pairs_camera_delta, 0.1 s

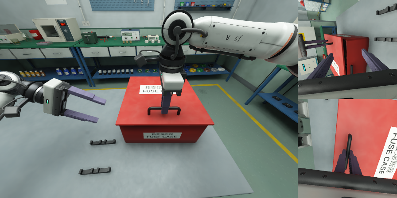R 60 38 388, 0 75 67, 0 -67 75, 12. L -203 50 398, 85 37 36, -51 72 47, 100. Base. Head -5 42. Camera 1308, 0 -74 -67

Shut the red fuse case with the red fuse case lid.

R: position x=+0 y=-1 z=-1 rotation rx=+0.2 ry=+0.0 rz=+0.0 grip=-6 | L: position x=-7 y=+0 z=-1 rotation rx=+0.0 ry=+0.0 rz=+0.1 | base forward=+0 left=+0 turn_left=+0.0
